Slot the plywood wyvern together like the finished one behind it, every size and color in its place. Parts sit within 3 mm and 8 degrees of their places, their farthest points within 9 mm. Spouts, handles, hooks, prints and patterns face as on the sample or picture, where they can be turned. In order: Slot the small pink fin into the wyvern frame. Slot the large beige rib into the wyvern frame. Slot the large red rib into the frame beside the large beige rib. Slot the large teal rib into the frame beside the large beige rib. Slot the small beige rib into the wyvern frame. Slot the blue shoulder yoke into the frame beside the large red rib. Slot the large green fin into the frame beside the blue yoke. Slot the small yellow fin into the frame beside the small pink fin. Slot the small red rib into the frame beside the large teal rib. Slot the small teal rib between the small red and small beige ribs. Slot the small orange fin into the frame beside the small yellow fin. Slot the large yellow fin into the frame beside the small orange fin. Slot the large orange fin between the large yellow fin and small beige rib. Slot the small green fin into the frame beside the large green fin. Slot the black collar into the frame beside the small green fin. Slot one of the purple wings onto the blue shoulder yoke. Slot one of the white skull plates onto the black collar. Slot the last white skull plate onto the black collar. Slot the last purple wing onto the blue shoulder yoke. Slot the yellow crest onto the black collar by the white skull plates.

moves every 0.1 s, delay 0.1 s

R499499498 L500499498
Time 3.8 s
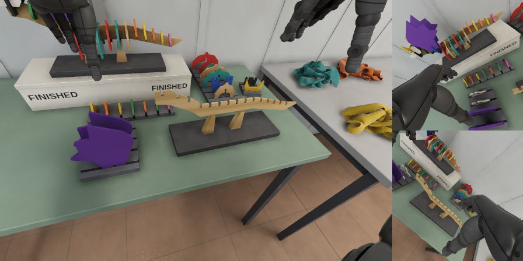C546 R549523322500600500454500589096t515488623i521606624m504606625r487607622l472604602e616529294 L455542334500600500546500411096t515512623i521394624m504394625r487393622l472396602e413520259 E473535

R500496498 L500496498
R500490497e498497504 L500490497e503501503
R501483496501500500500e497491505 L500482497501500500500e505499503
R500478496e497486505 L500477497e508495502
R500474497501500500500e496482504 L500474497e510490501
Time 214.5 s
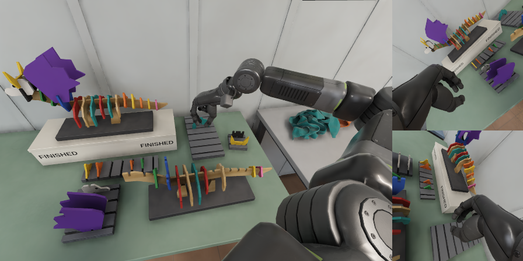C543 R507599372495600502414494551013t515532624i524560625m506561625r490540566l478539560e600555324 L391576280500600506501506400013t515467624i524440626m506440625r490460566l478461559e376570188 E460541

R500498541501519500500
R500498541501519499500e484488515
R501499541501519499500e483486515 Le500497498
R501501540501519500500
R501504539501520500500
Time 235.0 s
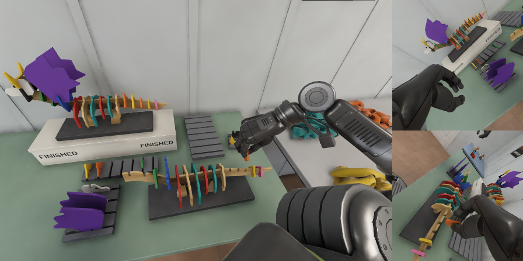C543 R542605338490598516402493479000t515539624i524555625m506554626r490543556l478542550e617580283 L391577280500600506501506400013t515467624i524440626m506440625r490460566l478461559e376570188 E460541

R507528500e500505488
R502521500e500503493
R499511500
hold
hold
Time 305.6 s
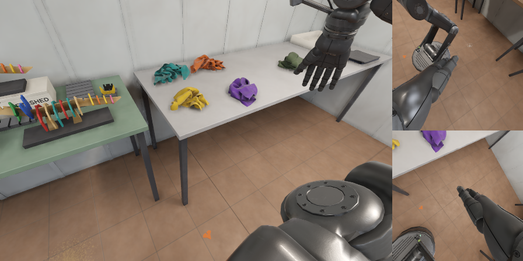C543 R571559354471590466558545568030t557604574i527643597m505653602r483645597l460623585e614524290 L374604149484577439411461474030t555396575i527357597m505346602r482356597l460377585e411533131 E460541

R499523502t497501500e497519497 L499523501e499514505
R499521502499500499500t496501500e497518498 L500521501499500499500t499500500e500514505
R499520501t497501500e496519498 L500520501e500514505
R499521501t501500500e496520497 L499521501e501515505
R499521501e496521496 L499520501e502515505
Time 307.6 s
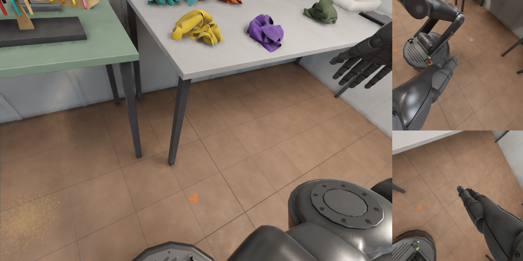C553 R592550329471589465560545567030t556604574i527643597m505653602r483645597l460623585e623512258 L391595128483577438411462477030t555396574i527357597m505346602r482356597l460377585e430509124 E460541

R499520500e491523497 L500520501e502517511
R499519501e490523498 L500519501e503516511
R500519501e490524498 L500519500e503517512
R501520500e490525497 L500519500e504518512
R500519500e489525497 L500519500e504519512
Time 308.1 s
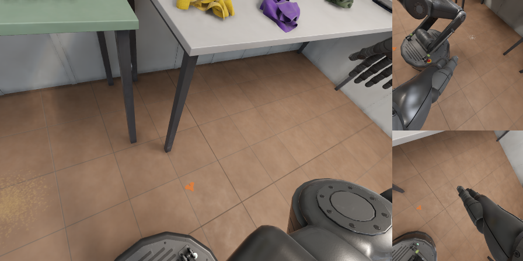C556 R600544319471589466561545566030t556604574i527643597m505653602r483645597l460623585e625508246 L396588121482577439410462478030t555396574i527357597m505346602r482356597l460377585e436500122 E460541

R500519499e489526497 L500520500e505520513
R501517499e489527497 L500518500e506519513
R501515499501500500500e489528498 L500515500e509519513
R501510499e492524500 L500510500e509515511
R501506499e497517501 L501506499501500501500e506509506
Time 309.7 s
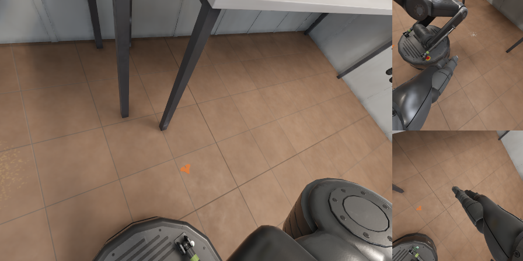C559 R611531303469590468562545564042t575580590i525631610m505642612r484622614l461613594e627501230 L400576113480577440410461481030t555396574i527357597m505346602r482356597l460377585e445488120 E460541

Rt440421524i499481510r506437447l515436462
Rt450451507m501486503r503480457l513471461
Rt474477497l506496478
Rt491492498l502500494
Rt496497499l501500496 Lt502501500i499501501m500501501
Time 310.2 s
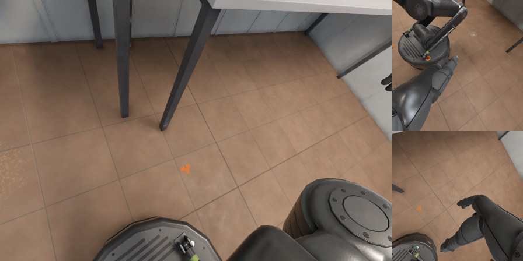C559 R611531303469590468562545564096t518489624i524606624m507607625r490540567l478539562e627501230 L400576113480577440410461481030t555396574i527357597m505346602r482356597l460377585e445488120 E460541

Rl500500498 Lt517516510i496508509m499519515r500506507
Lt522544528i492519518m499563523r502543523l502517513
Lt505573544i491529522m500599495r506589508l510559516
Lt463590542i492529518m502588459r507594470l517580489
Lt445576526i496521511m504549454r505561449l515565462
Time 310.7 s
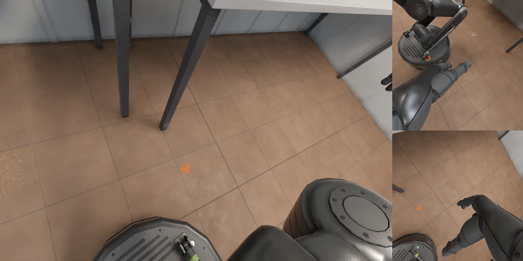C559 R611531303469589468562545564096t515487623i524606624m507607625r490540566l478539560e627501230 L400576113480577440410461481028t574447608i518379617m502429617r486421618l466414604e445488120 E460541

Lt455548508r502521461l512529461
Lt474523498m500502493r501503486l506504481
Lt487510497m500500495r501501494l502500493
R497500500501498500500t500505501i500495501m500495500 L499502503500498500500t493496500i500504501l501499496
R490502501502494500500t500510501i500489501m500489500e509513506 L498506510501495501500t496488501i499509501m500500497
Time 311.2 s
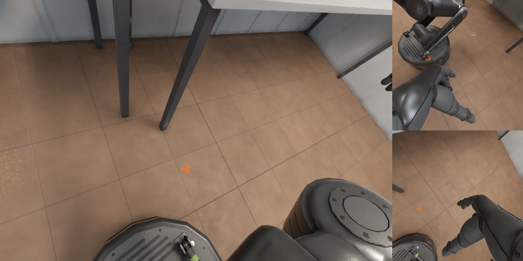C559 R611531303469590468562545564096t515488623i524606624m507607625r490540566l478539560e627502230 L400576113480577440410461480071t517511623i515396624m506456576r490460568l479462562e445488120 E460541

R481505502503490500500t500511501i500488501m500488500e513519510 L497512518502491503500t499486501i500512501
R473507503504486501500t500513500i500488500m500488500 L495518527502486505500t500490497i500508499
R469508503505483501500t500513500i500489500m500488500 L494523532503483506500t500491492
R467508503505482501500t500513500i500489500m500488500 L494526534503482506500t500489484i500506491
R467508503505482501500t500514500i500489500m500488500 L496526533504482506500t500490485i500510484
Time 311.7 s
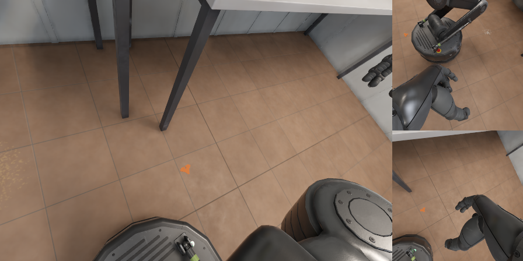C559 R599535305476592468545540580067t515506624i524587626m507588625r490540566l478539560e632509235 L398585126488578439420456460044t516493620i515410625m506456575r490460567l479461560e435494120 E460541

R468508503505482501500t500513500i500488500m500488500 L497527532504481506500t501490489i501511484
R468508503506482501500t500511500i500488500m500488500 L497527530503482506500t500495495i501509489
R468508503506482501500t500509500i500488500m500488500 L497528529503482506500i500503496
R468508503505482501500t500509500i500487500m500488500 L499529529504482506500t500499499i499498500
R469508503505483501500t500509500i500494500m500489500 L500530528504482506500t500496499i500501499m500500499r500499498l500500499
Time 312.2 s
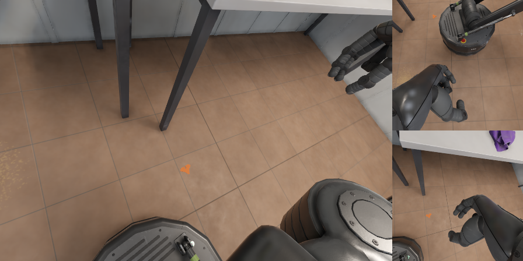C559 R582539306486595471515531594032t515523624i524569626m507570625r490540566l478539560e635514243 L396600142500581441443451434026t516481606i516424608m506456575r490460567l479461560e425502121 E460541

R468508503505483501500t500509500i500494500m500495500 L501532527504482506500t500499500i500502500r500500499l501500500
R468508502505482501500t500503500i500496500m500496500 L501533525504482506500t501499500i501504499
R468508502505482501500t500503500 L502532524503482506500t501495499i501507498m500500497r500500498l500500498
R469508502506482501500t500503499i500497499m500497499 L503532523503482506500t500501500i500501500m500500501r500500501l499500500
R469508503506483501500t500501500i500500499m500499500 L504533522503482507500i500499500m500500501
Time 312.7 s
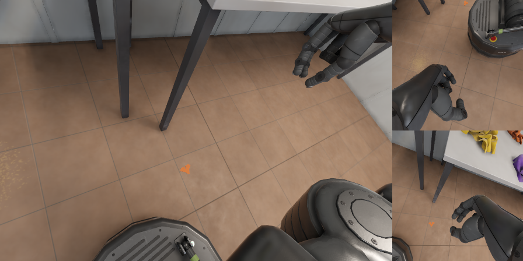C559 R565544308494597476484522596015t515531624i524561626m507561625r490540566l478539560e635517256 L397618157510584447473451417020t517477606i517428606m506456572r491460565l479461558e416510123 E460541

R468508502505483502500t500501500e497510532 L505535520504482507500t500504501l500500501
R468508502505482501500i500501500e495511535 L506536519504482507500
R469507502506482501500e493511535 L506536517503482506500
R469507502505483501500 L507535516503482506500
R470507502505484501500 L508534514503482506500
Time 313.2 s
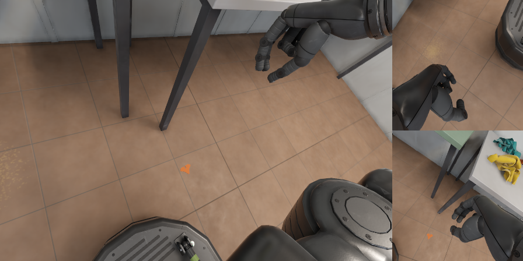C559 R548548309499599485453513587013t515533624i524561625m507560625r490540566l478539560e632522274 L400637167516588456508454411025t516481606i517426607m506456574r490460566l478461559e407520127 E460541

R472508502505484501500 L509533513504483506500
R474507501505485501500e488511529 L508531511503485505500
R476506501504486501500e488505523 L507529510503485505500
R475506501504486501500e489492515 L507530509503485506500
R473506502504485501500e490480509 L508532509503484506500
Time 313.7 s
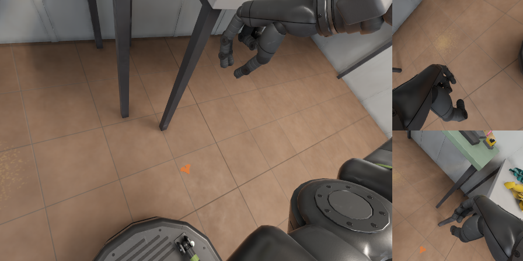C559 R533552310501600493431505572013t515533624i524561625m507560625r490540566l478539560e625524288 L405655174520592466537461416025t517481606i517426607m506456574r490460566l478461559e403536128 E460541

R474506502505485501500e489473505 L510534509503483506500
R477505501504487501500e489477504 L511537508503482506500
R484503501503491501500e491484503 L512538507503482507500
R493502500 L513539506503481507500
R499499500500499501500 L513537506504481507500
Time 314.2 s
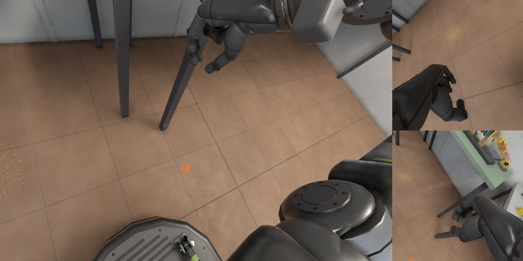C559 R522555311501600500417501555013t515533624i524561625m507560625r490540566l478539560e621514289 L411674178519595476565470430025t517481607i517426607m506456574r490460566l478461559e400556135 E460541

L515538505504481506500
L515538503503481506500
L515538502503482506500e513546517
L516539501503482507500e517546517
L516539500503482507500e521546515
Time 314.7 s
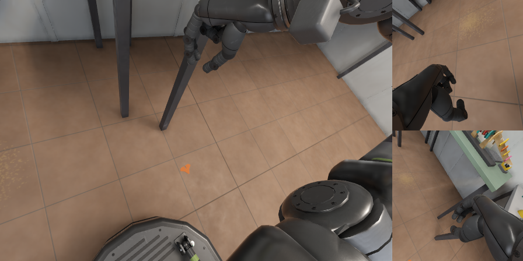C559 R522555312500600500416500555013t515533624i524561625m507560625r490540566l478539560e620514290 L418696181514598488587482454025t517481607i517426607m506456574r490460566l478461559e405581144 E460541

R501500499 L517539499503481506500e526545514
L517538499503481506500e529543514
L517537499503482506500e533540514
L518538498503482506500e537539515
L516534497503483506500
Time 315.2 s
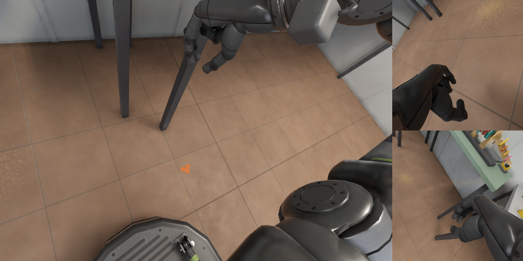C559 R522555311500600500416500555013t515533624i524561625m507560625r490540566l478539560e620514290 L426717181506600497599494486025t517481607i517426607m506456574r490460566l478461559e421603151 E460541

L512526497502487504500
L508516498501492503500
L504507499
L501501500
hold
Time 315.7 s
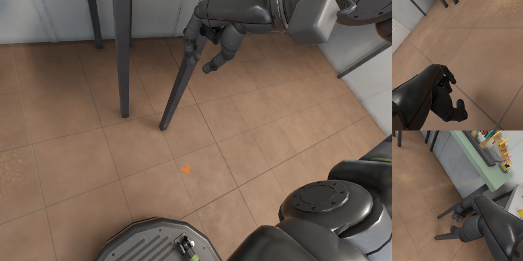C559 R522556311500600500416500555013t515533624i524561625m507560625r490540566l478539560e620515290 L431727180500600500600500502025t517481607i517426607m506456574r490460566l478461559e430611155 E460541

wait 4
R501498498
hold
hold
hold
B500500499
B501499494
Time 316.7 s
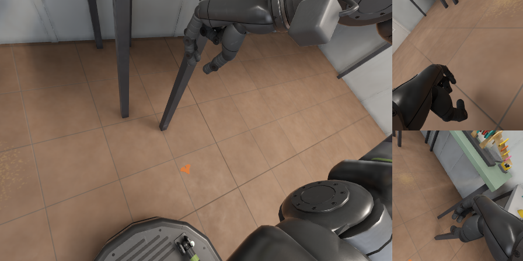C559 R522555311500600500416500555013t515533624i524561625m507560625r490540566l478539560e620515290 L430727180500600500600500502025t517481607i517426607m506456574r490460566l478461559e430611155 E460541

B502497487
B503496480
B504494473
B506493466
B507491460
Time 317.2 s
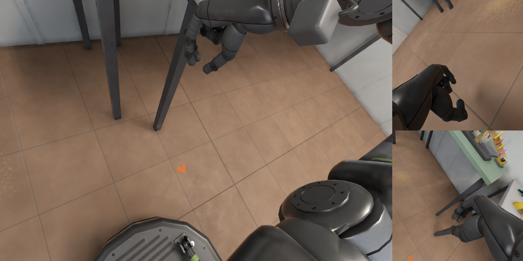C559 R522555311500600500416500555013t515533624i524561625m507560625r490540566l478539560e622515289 L431727180500600500600500502025t517481607i517426607m506456574r490460566l478461559e430611157 E460541

R500499500 B507490454
B507489449
B508487443
B509486437
B510485433
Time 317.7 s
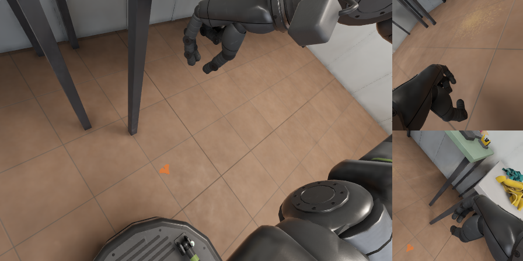C559 R522555311500600500416500555013t515533624i524561625m507560625r490540566l478539560e624515289 L431727180500600500600500502025t517481607i517426607m506456574r490460566l478461559e430611158 E460541

B511485429
B511484425
B511483422
B511482421
B512482419
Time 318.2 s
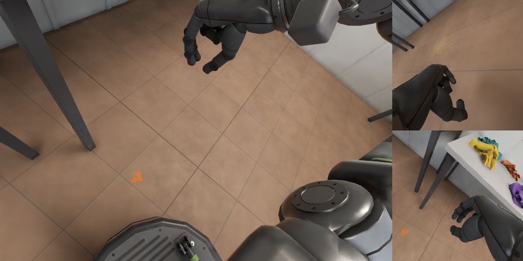C559 R522555311500600500416500555013t515533624i524561625m507560625r490540566l478539560e624515288 L431727180500600500600500502025t517481607i517426607m506456574r490460566l478461559e430611159 E460541

B512482417
B512482416
B512481417
B512481417
B512482420
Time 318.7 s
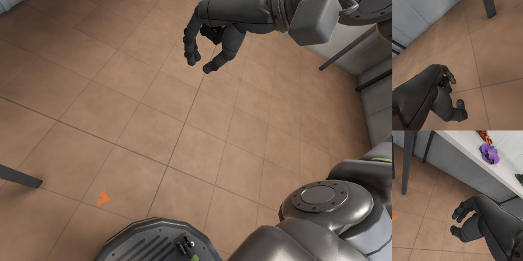C559 R522555311500600500416500555013t515533624i524561625m507560625r490540566l478539560e624515288 L431727180500600500600500502025t517481607i517426607m506456574r490460566l478461559e430611159 E460541

B511483421
B511483423
B511484427
B510485431
B510486433
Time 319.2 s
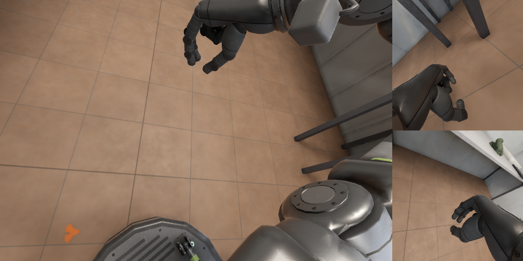C559 R522555311500600500416500555013t515533624i524561625m507560625r490540566l478539560e624515288 L430727180500600500600500502025t517481607i517426607m506456574r490460566l478461559e430611158 E460541

B509487439
B508487443
B507489450
B507490456
B506492462
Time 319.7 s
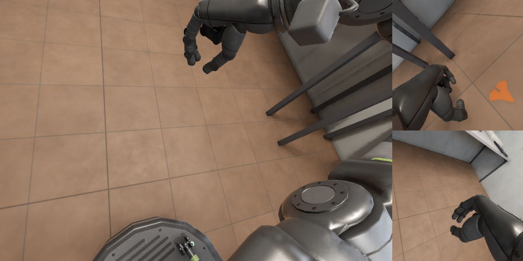C559 R522555311500600500416500555013t515533624i524561625m507560625r490540566l478539560e622515289 L430727180500600500600500502025t517481607i517426607m506456574r490460566l478461559e430611157 E460541

B505493468
B504495474
B503496481
B502498489
hold
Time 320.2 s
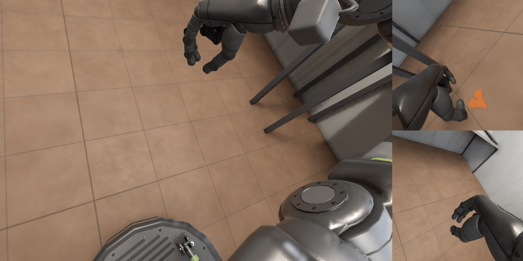C559 R522555311500600500416500555013t515533624i524561625m507560625r490540566l478539560e621515289 L430727180500600500600500502025t517481607i517426607m506456574r490460566l478461559e430611155 E460541

hold
hold
hold
hold
L502506499499500499500
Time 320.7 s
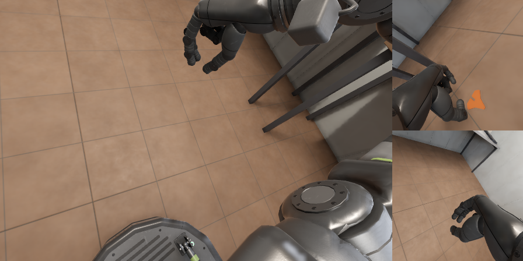C559 R522555311500600500416500555013t515533624i524561625m507560625r490540566l478539560e620515290 L430727180500600500600500502025t517481607i517426607m506456574r490460566l478461559e430611155 E460541

L503514497498501498500
L506526495497502497500
L507535493496502496500
L506535495496501496500
L502528498496501497500
